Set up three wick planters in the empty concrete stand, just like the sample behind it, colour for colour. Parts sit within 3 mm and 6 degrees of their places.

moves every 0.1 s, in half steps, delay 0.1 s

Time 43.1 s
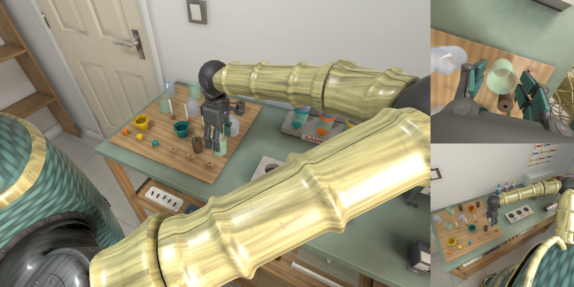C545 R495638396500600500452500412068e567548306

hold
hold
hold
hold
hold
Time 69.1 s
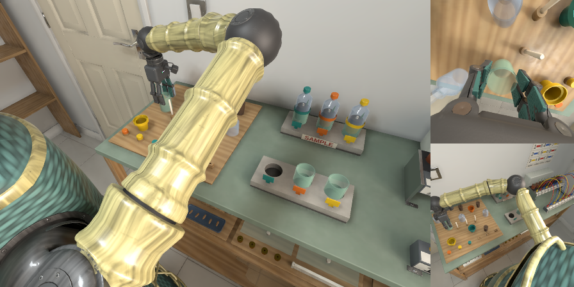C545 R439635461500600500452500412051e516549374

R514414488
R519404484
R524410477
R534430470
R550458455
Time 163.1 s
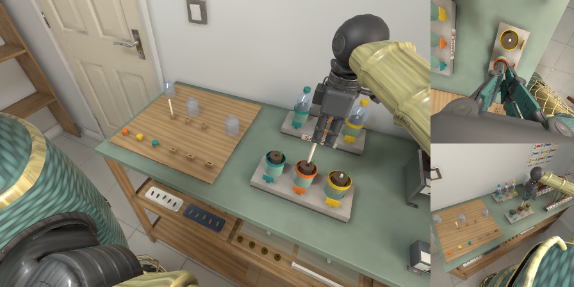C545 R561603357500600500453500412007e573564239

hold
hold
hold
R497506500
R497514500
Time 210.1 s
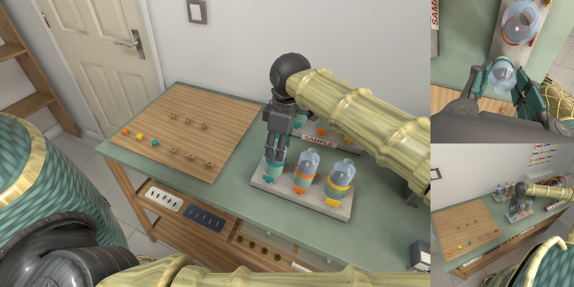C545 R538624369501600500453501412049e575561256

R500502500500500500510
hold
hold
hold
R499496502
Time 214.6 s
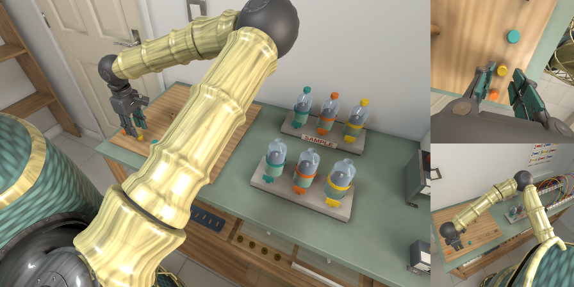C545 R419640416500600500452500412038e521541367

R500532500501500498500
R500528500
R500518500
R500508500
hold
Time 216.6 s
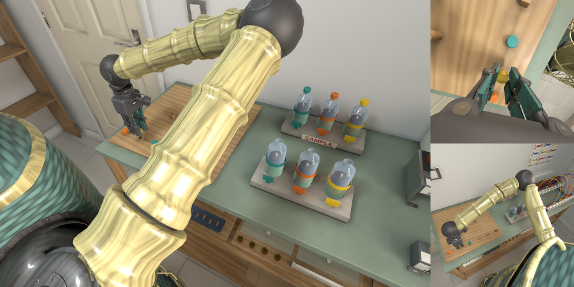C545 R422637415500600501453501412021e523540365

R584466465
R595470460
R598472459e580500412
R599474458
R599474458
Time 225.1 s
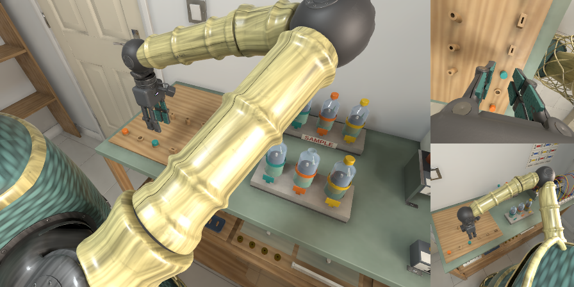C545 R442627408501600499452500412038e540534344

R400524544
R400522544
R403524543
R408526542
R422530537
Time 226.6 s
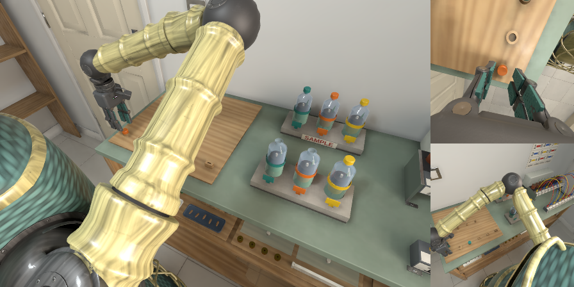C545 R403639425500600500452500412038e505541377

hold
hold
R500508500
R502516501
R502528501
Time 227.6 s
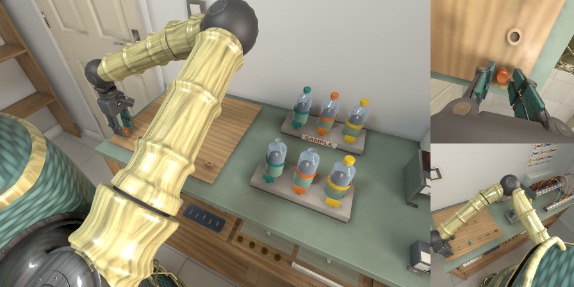C545 R403646425500600500452500412038e505545379

R499498502502498501480
hold
R500500500500500500500
hold
hold
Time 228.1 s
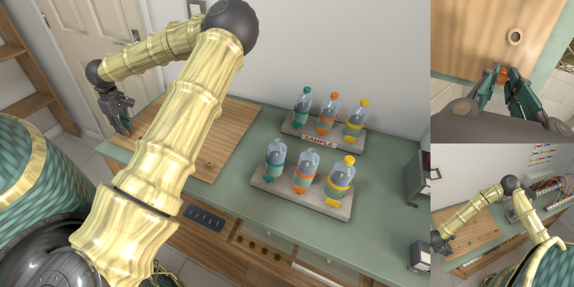C545 R403647425500600500453500412021e505545379

hold
R500492500500500500495
R501480498
R507460497
R516448492
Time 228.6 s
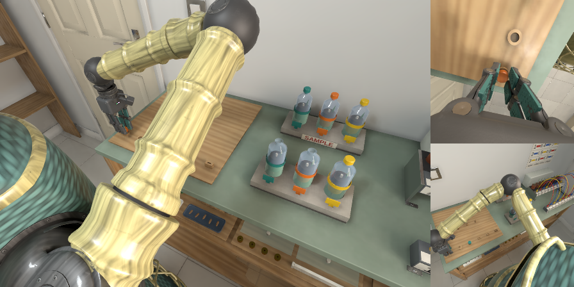C545 R403645425500600500453500412021e505544378

R539452484
R560460474
R581468467
R592474460
R598476459
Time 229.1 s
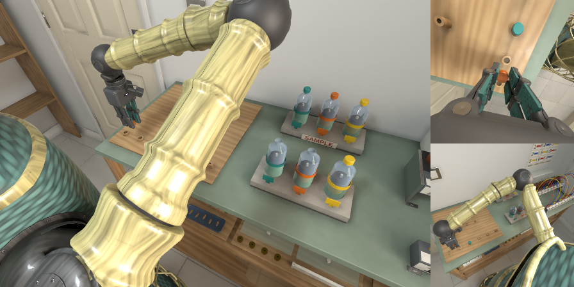C545 R418633418500600501453500412021e517538367

R598476459
R598476459
R598476459
R598476459e575504416
R598476459
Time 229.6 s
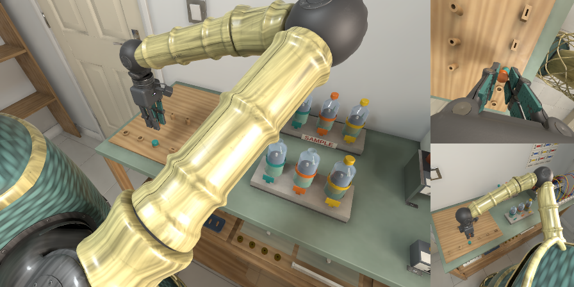C545 R444626407499600501453500412021e539535346

R598476459
R598476459
R598476459
R598478459
R598476459e547518401
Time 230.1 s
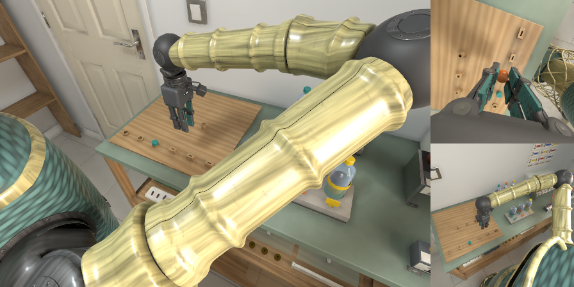C545 R471620396499600501453500412021e557537320

R597474461
R598476459
R598476459
R598476459
R598476459e523526406
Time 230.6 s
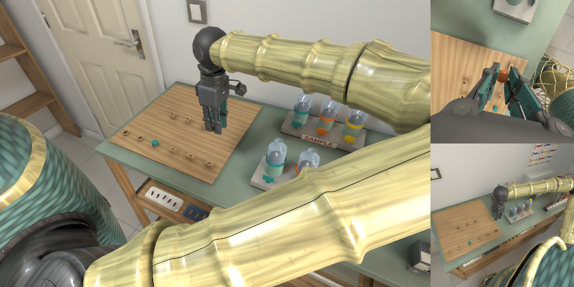C545 R497613385499600501453500412021e568542292

R597476461e520530411
R597476461e515530414
R598476459
R598476459498500499500
R600480461
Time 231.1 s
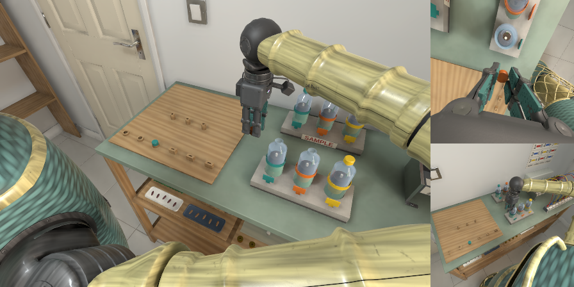C545 R520608375499600501453500412021e573550266

R600486461
R600494461
R597498461
R583504466e501534454
R569506473
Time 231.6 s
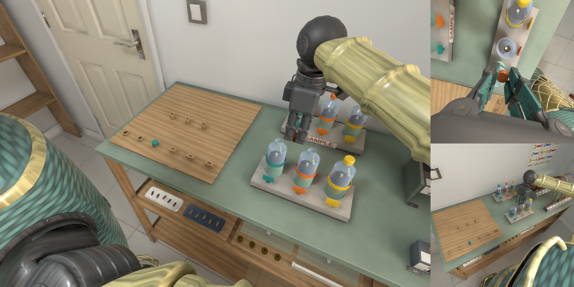C545 R549605363499600501453500412021e573558247

R547506482
R527504490498500499500
R511502495
hold
hold
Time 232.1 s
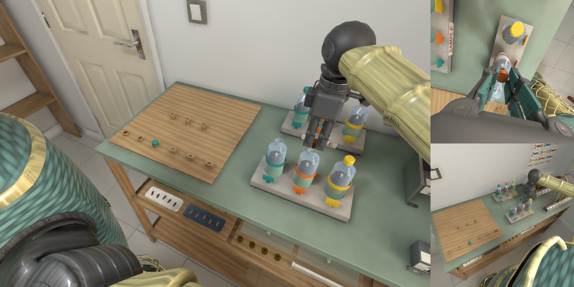C545 R558606359499600500453500412021e573562241

hold
hold
hold
R499498502
hold
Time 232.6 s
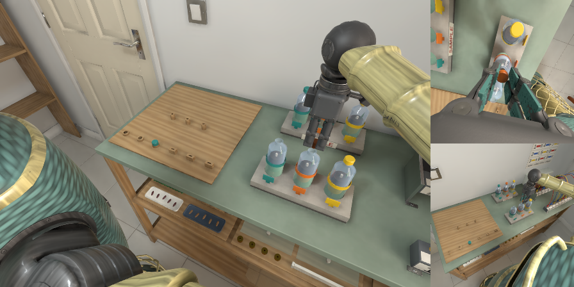C545 R558606359500600500453500412021e573562241

hold
hold
hold
hold
hold
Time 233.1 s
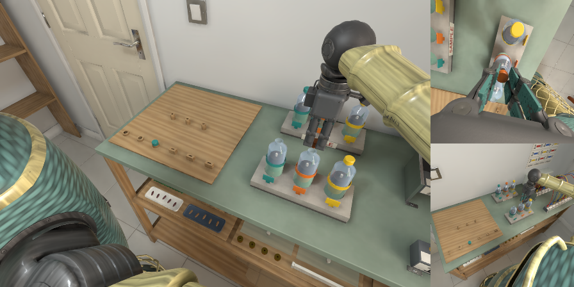C545 R558606359500600500453500412021e573562241

R497506500
R498512499
R498516499500500497500
R498516499
R497514500500500500500
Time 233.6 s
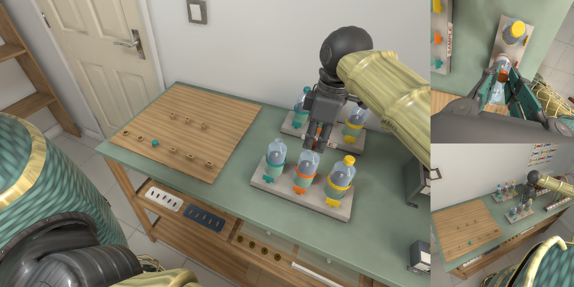C545 R558609359501600500453500412021e573563241

R497512500
R500512500
R500510500
hold
R497502500
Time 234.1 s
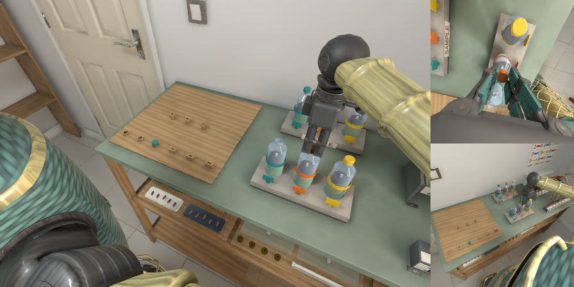C545 R558612359500600500453500412021e573564241

hold
hold
R499502502500500500510
hold
hold
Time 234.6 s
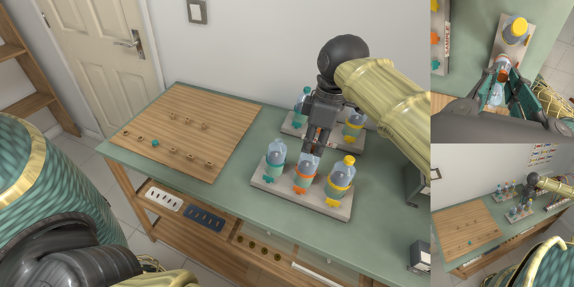C545 R558612359501600500453500412027e573564240

hold
R498496499
R498488499
R497478500
R492462504
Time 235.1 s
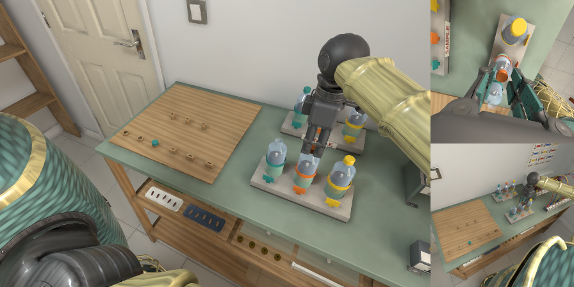C545 R558611359500600500453500412031e573564240

R484452508
R463462513
R443484521
R422506530e502480548
R409516538e504480557
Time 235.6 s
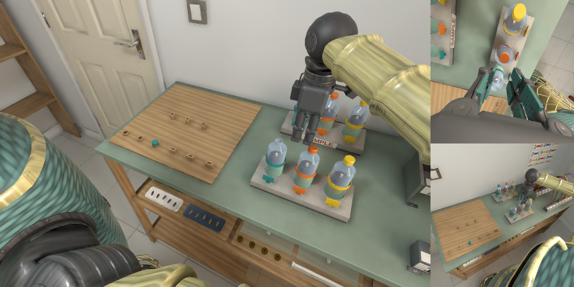C545 R550603362501600500453500412031e573558245

R400522539e502476566
R399522538500500500503
R399526538
R400528539
R400530539500500503500
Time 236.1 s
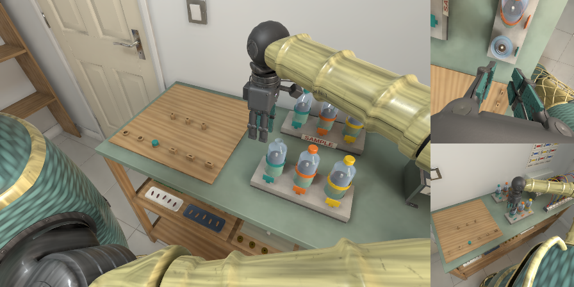C545 R522609373501600499453500412034e573551263

R400530539e491480587
R400530539e488484592
R400532539502500501504
R400532539
R399530538
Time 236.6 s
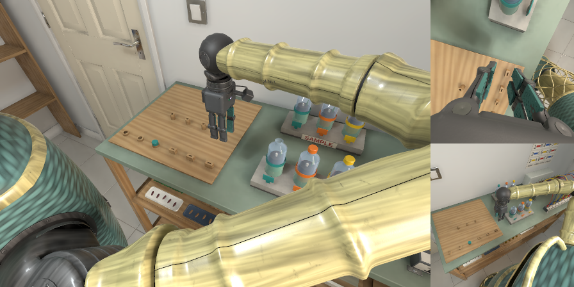C545 R499617382501600499453500412034e569544288

R399530538
R402532538e464492605
R402532538e459496606
R400532539e451494605
R400532539e448498603
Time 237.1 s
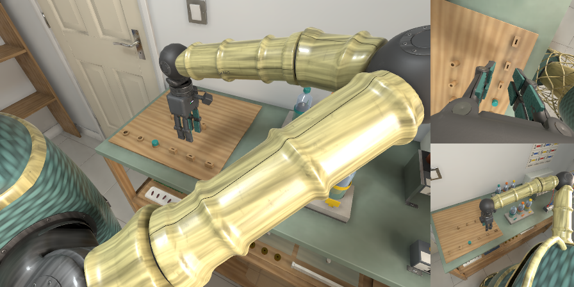C545 R472625392501600499453500412038e560540316

R400530539e445502601
R403532539
R406534538
R418532532
R434530527
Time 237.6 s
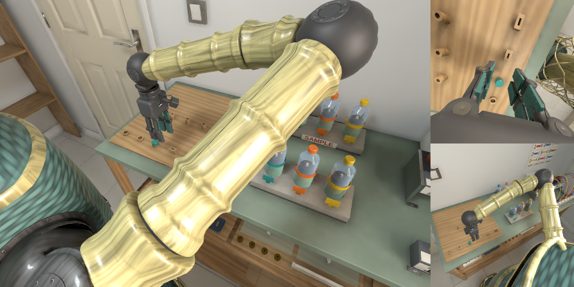C545 R444635404501600499453499412038e543540344

R457522519
R475514511
R489506505
R496502502502500501500
hold
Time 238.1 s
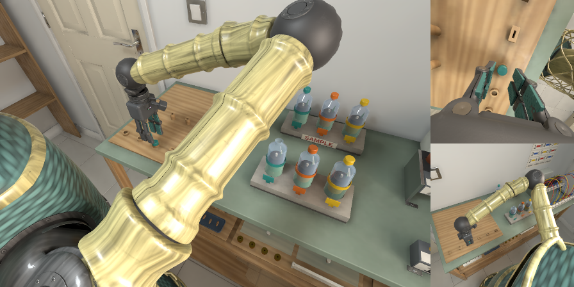C545 R436639407501600499453500412038e535541354

hold
hold
hold
R501500498
hold
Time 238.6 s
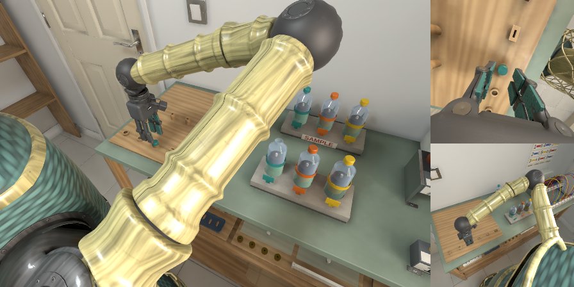C545 R435639407500600500453500412038e535541354

hold
hold
hold
hold
hold
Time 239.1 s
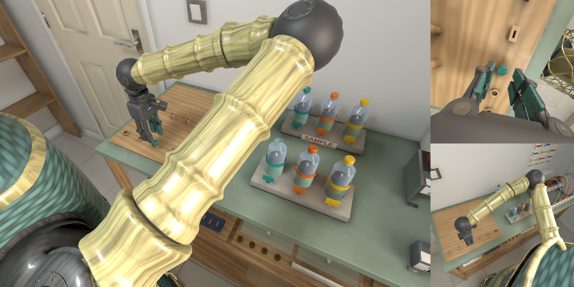C545 R436639407500600500453500412038e535541354

R500506500
R500516500
R501526498500498500500
R500532500
R500528500
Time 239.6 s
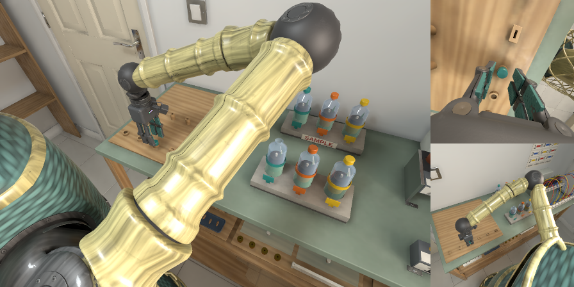C545 R436643407500600500453500412038e536543355

R500518500
R500508500
hold
hold
R500500500500500500479
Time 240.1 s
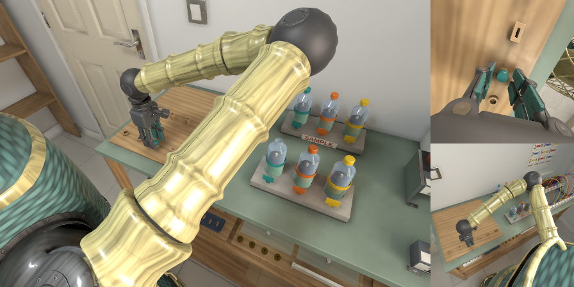C545 R436647407500600500453500412038e535545357

hold
hold
hold
hold
hold
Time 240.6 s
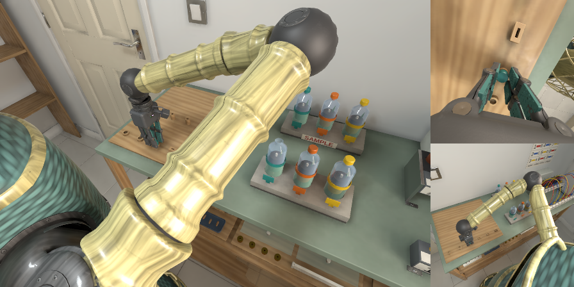C545 R436647407500600500453500412021e535545356

R500490500
R501478498
R505460496
R515448493
R538446485e535482451
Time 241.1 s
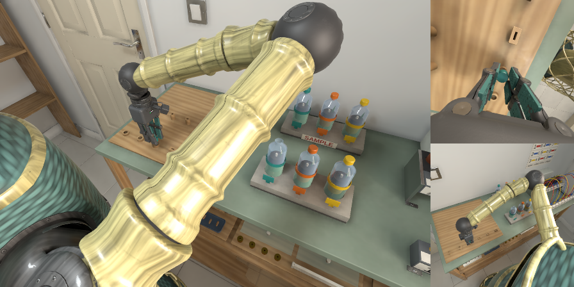C545 R437641406500600500453500412021e536543354

R562454478
R583462471
R592466468
R596466466
R596468466
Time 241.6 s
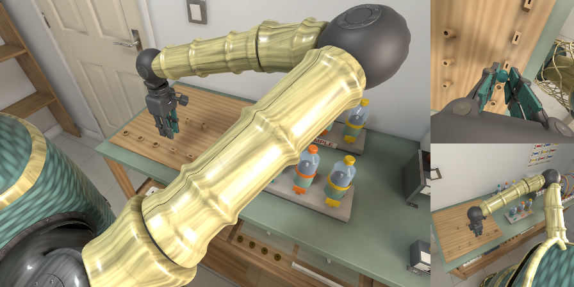C545 R456629399500600500453500411021e549539335

R597468464e555508399
R597468464e551512398
R599468465e543512398
R596468466e538512399
R596468466e534516401
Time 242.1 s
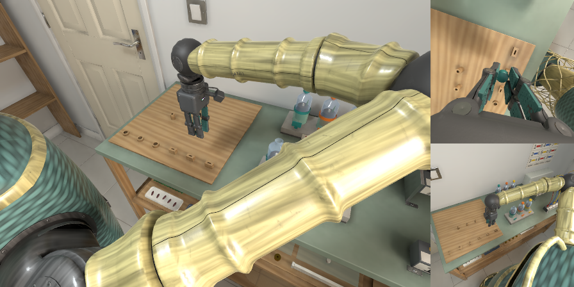C545 R483621390500600500453500411021e564541307

R596468466
R598468467
R598468467
R598466467
R596468466
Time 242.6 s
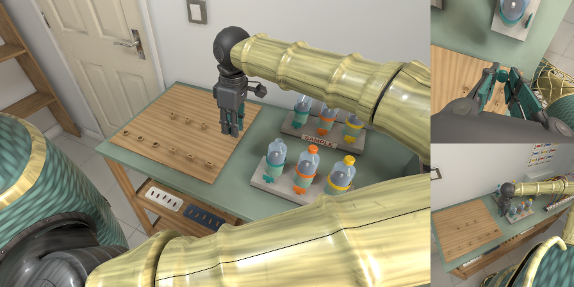C545 R508612380499600501454500411021e571546280

R596470466e509526423
R595472467e507526429
R583482471e505524442
R568492477
R545502485
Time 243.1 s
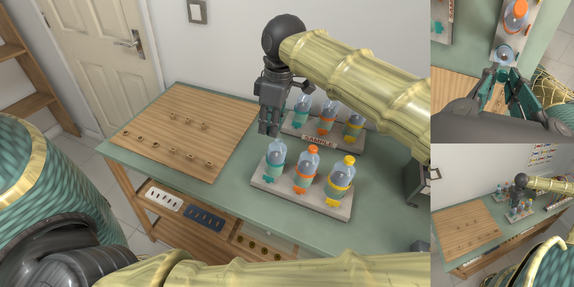C545 R532605371499600501454500411021e573553259

R527504493
R512502497
hold
hold
hold
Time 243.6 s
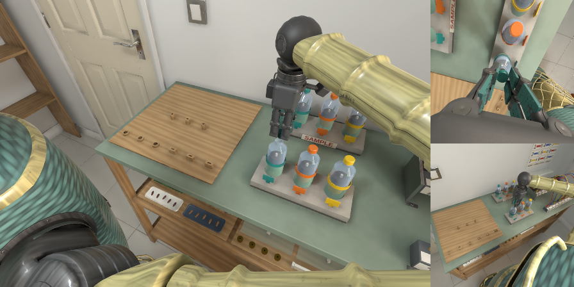C545 R538606369500600500453500411021e573555255

hold
hold
hold
hold
R499506502
